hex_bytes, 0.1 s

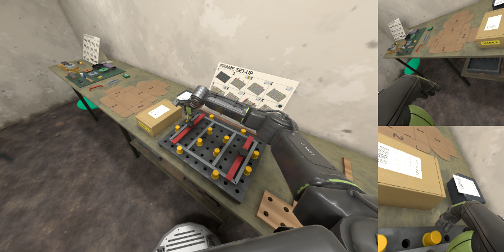R 2 476 554, 0 100 0, -30 0 95, 39, tips 21 25 123, 24 79 125, 6 79 125, -10 40 66, -21 39 60. L -471 214 120, 0 100 0, 18 0 -98, 96, tips 15 12 123, 21 -106 124, 4 -106 125, -13 -107 122, -28 -104 102. Base. Head -10 45. Camera 1392, 0 71 71, 100 0 0

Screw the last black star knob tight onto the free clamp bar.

7DD7998008008008008467ED7EB7FC8008008008008008008008008008008008008008008008008008000008008008008008008008008008008008008008008008008017FE7FD800800
